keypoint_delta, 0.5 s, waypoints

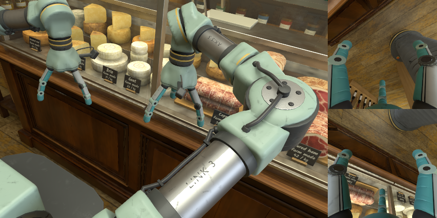R 64 397 531, 0 100 0, -86 0 51, 142, tips 0 -82 147, 71 41 147, -71 41 147. L -261 435 641, 0 100 0, 86 0 -51, 142, tips 0 82 147, 71 -41 147, -71 -41 147. Camera 1402, 6 59 80, 100 -9 0

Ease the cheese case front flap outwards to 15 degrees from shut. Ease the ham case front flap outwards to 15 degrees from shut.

R527531487445518516490474516t500512500i490494500m510494500 L487517506518478506548518482t500487500i489506500m511506500
